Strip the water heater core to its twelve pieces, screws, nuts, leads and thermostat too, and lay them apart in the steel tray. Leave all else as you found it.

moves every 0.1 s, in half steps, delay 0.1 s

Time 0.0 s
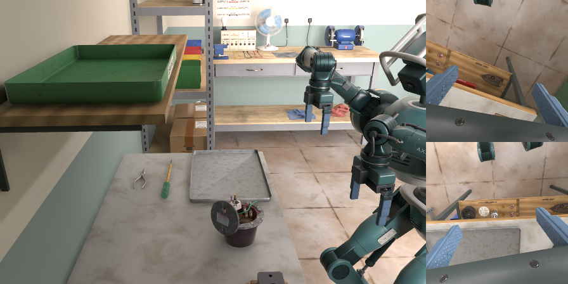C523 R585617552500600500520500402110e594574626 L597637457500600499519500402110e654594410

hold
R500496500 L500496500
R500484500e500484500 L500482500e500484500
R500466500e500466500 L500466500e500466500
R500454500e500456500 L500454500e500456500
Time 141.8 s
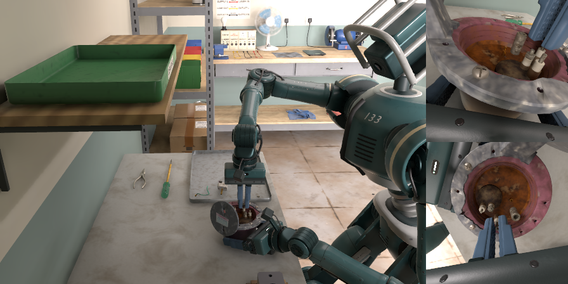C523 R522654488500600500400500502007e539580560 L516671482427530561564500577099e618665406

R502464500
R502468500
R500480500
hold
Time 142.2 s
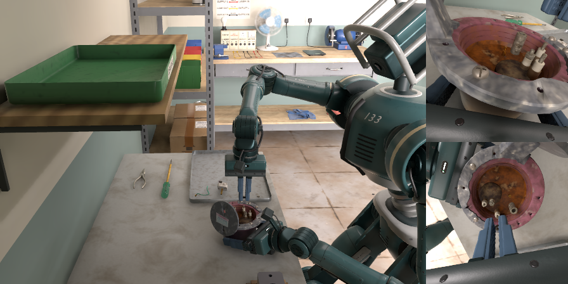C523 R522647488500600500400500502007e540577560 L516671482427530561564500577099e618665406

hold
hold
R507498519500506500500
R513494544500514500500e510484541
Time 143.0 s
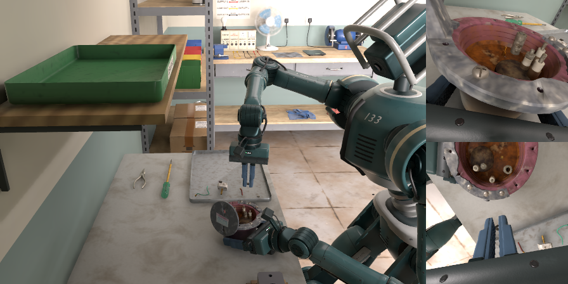C523 R526645505499600499403499523007e544574575 L517671482427530561564500577099e618665406

R533536615501542498500
R532548610500540498500e555520596
R530558604500538500500
R526562595502536500500
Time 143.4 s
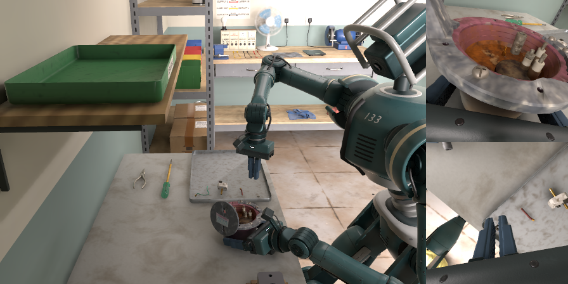C523 R534655533499600499417500555007e558578602 L517671482427530561564500577099e618664406

R521564577502532500500
R517562558500526500500
R509558535500514500500
R504552517
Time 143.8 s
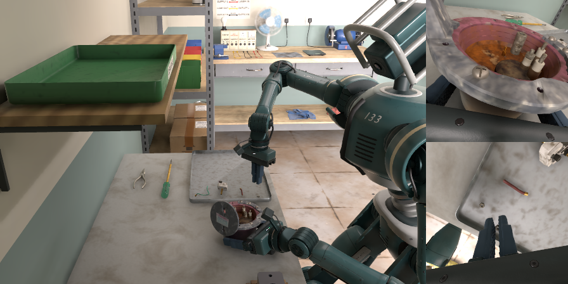C523 R538669546500600500428500570007e566586611 L517671482426530561564500577099e618664406

R501540506
R500526502500502500500
R500512498
R500504498
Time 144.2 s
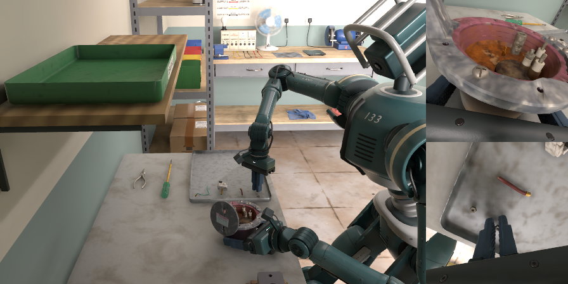C523 R539675547500600500429500571007e565589611 L517671482427530561564500577099e618665406

hold
hold
R500500500500498500510
hold
hold
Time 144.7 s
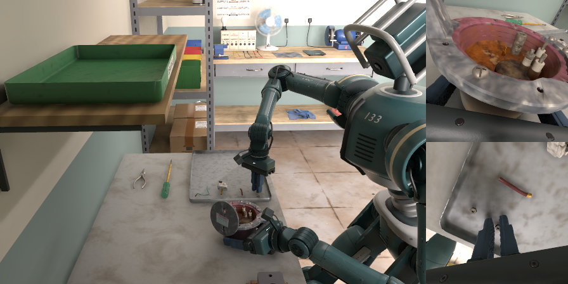C523 R538675547500600500428500570014e565589611 L517671482427530561564500577099e618665406

hold
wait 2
R500480498500500500496e502484501
R499458494500504500500
R495436481500514500500
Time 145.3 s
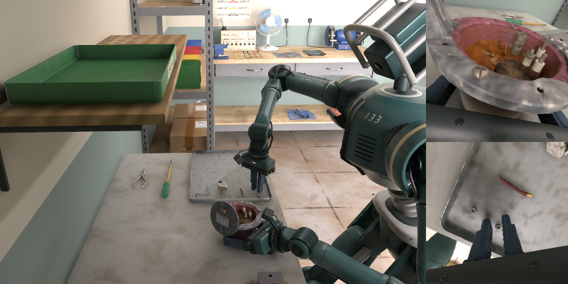C523 R538674547500600500429500570013e565588611 L517671482427530561564500577099e618665406

R491420465500528500500
R489412447500538500500
R485410434500546500500e463450450
R480420419500550500500e454446433
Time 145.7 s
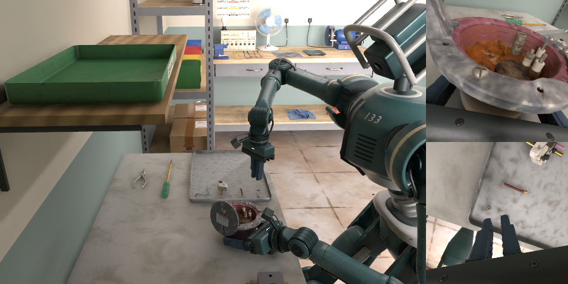C523 R536657539499600500443500582013e562581608 L517671482427530561564500577099e618665406

R475434407500548498500e449454418
R472452398500546498500
R472466389500544500500
R472478389500542500500
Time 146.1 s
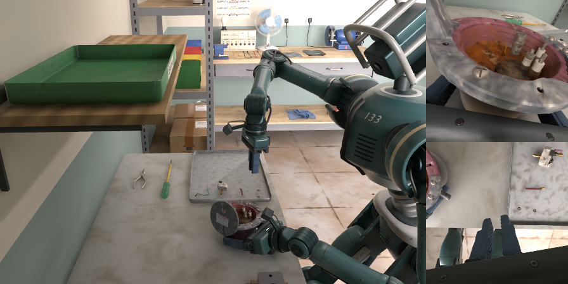C523 R531642519500600500477500597013e552570590 L516671482427530561564500577099e618664406

R471486394500538500500
R474500403498534500500
R477514417498528500500
R482524436498516500500
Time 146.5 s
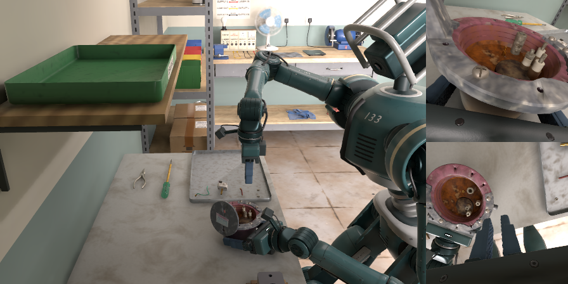C523 R524639493500600501509499600013e542569563 L516671482427530561564500577099e618665406

R486528452
R490526468
R493520481
R496510493
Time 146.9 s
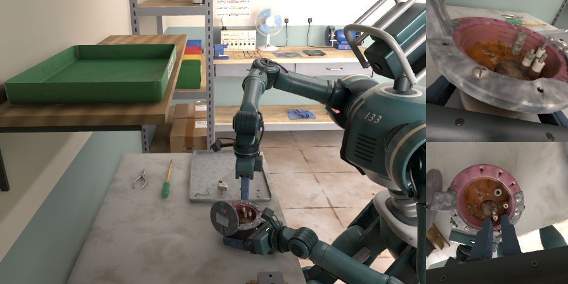C523 R522645484500600500514500599013e540573555 L516671482427530561564500577099e618664406

R500504498
hold
hold
R500516500
